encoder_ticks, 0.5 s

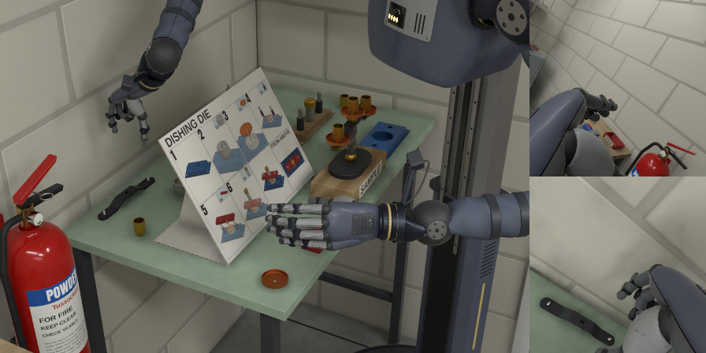R joints 84 65 -117 99 43 -71 117, 505 -460 199, 0 0 -100, 45 -89 0, 43, tips 15 7 124, 15 88 126, 6 43 74, -10 41 66, -21 39 60. L joints -9 41 -23 113 19 7 82, 476 133 303, 36 -91 -18, -90 -29 -32, 96, tips 15 12 123, 21 -106 124, 4 -106 125, -13 -107 122, -28 -104 102. Torso joints 945. Base. Camera 1092 981 989, -47 -72 -51, -83 56 -2
2999,2787,721,3174,2533,1239,3385,43,15,7,124,15,88,126,6,43,74,-10,41,66,-21,39,60,1943,2519,1789,3335,2264,2129,2986,96,15,12,123,21,-106,124,4,-106,125,-13,-107,122,-28,-104,102,945,0,0,2048

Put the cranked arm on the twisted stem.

2907,2740,712,3060,2495,1337,3421,33,15,13,124,15,80,126,6,43,74,-10,41,66,-21,39,60,1943,2519,1789,3335,2264,2129,2986,96,15,12,123,21,-106,124,4,-106,125,-13,-107,122,-28,-104,102,945,0,0,2048
